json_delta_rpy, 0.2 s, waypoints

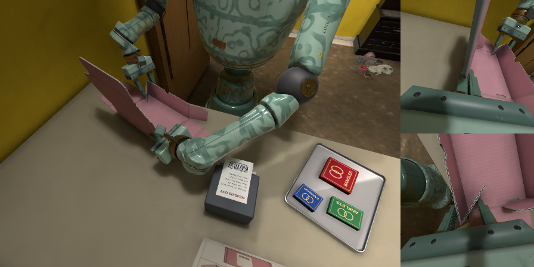R 377 -172 30, 5 34 -94, 100 5 7, 48. L 513 40 56, 4 -92 -39, -100 -7 6, 2. Base. Camera 664 402 546, -42 -42 -81, -68 73 -3

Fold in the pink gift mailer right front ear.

{"right": {"position": {"x": -3.5, "y": 18.0, "z": 0.8}, "rotation": {"roll": 0.4, "pitch": 0.3, "yaw": 0.0}, "grip": 0.07}, "left": {"position": {"x": -0.4, "y": -0.7, "z": -2.1}, "rotation": {"roll": 1.6, "pitch": -0.2, "yaw": 0.0}, "grip": 0.00}, "base": {"forward": 0.0, "left": 0.1, "turn_left": 0.0}}
